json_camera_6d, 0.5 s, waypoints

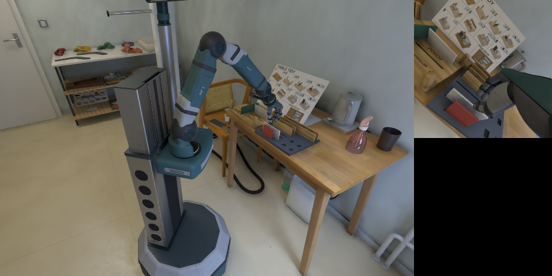R 360 -99 1241, 2 84 55, 86 -30 42, 13, tips 15 33 124, 23 61 125, 6 61 125. Base. Camera 1475, -2 -83 -56
{"arm": {"position": [0.360, -0.099, 1.241], "rotation": [-0.511, -0.460, 0.726, 0.859, -0.297, 0.417], "gripper": 0.013, "thumb": [0.015, 0.033, 0.124], "index": [0.023, 0.061, 0.125], "middle": [0.006, 0.061, 0.125]}, "base": [0.000, 0.000, 0.000]}

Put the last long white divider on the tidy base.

{"arm": {"position": [0.361, -0.062, 1.267], "rotation": [-0.512, -0.461, 0.725, 0.859, -0.297, 0.417], "gripper": 0.013, "thumb": [0.016, 0.034, 0.124], "index": [0.023, 0.061, 0.125], "middle": [0.006, 0.061, 0.125]}, "base": [0.000, 0.000, 0.000]}
